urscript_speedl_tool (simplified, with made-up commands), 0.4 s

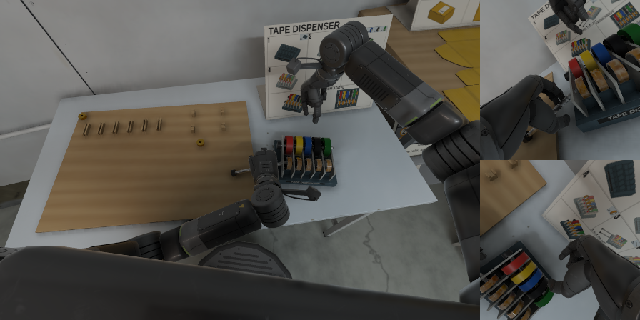R 209 486 436, 15 90 -42, -18 44 88, 29, tips 15 17 124, 15 78 126, 6 44 74, -10 40 66, -21 39 59. L 83 585 316, 6 92 39, 7 38 -92, 26, tips 15 -26 124, 24 -68 126, 6 -67 125, -10 -41 66, -21 -40 59. Base. Head 7 58. Camera 621, 0 87 50, 100 1 0

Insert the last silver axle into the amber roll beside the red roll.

right: speedl(in_tool([0.000, 0.000, 0.000, 0.00, 0.00, 0.00]), a=5)
right: rq_move(178)
right: set_thumb([0.000, 0.000, 0.000])
right: set_index([0.000, 0.000, 0.000])
right: set_middle([0.000, 0.000, 0.000])
right: set_ring([0.000, 0.000, 0.000])
right: set_little([0.000, 0.000, 0.000])
left: speedl(in_tool([-0.070, -0.013, -0.052, -0.30, 0.12, -0.01]), a=5)
left: rq_move(186)
left: set_thumb([0.000, 0.000, 0.000])
left: set_index([0.000, 0.000, 0.000])
left: set_middle([0.000, 0.000, 0.000])
left: set_ring([0.000, 0.000, 0.000])
left: set_little([0.002, 0.003, 0.002])
set_base([0.000, 0.000, 0.000])
set_head([0.00, 0.00])
